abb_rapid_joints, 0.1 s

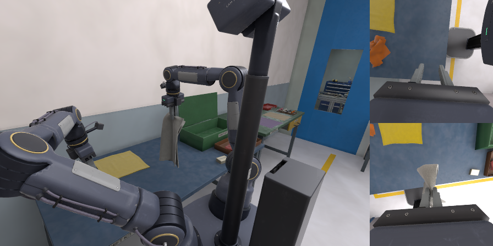R joints -52 25 -49 77 -9 85 7, 475 -196 1214, 7 -13 -99, -2 -99 13, 7. L joints 54 35 75 95 -39 79 -63, 451 235 1092, 0 -26 -96, -100 1 -1, 38. Torso joints 570. Base. Camera -239 452 1523, 66 -68 -33, -70 -71 6
T_ROB_R: MoveAbsJ [-52.3,25.1,-48.9,77.2,-9.2,84.7,7.1], vmax, fine, tool0;
T_ROB_R: g_MoveTo 6.6;
T_ROB_L: MoveAbsJ [53.7,35.3,74.8,94.8,-39.3,79.2,-63.0], vmax, fine, tool0;
T_ROB_L: g_MoveTo 38.4;
Set_torso [569.6];
Set_base [0.0,0.0,0.0];

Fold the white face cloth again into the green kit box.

T_ROB_R: MoveAbsJ [-48.7,23.5,-50.0,76.0,-11.3,84.7,2.8], vmax, fine, tool0;
T_ROB_R: g_MoveTo 5.2;
T_ROB_L: MoveAbsJ [53.8,35.3,74.8,94.8,-39.3,79.2,-63.0], vmax, fine, tool0;
Set_base [0.0,0.1,0.0];
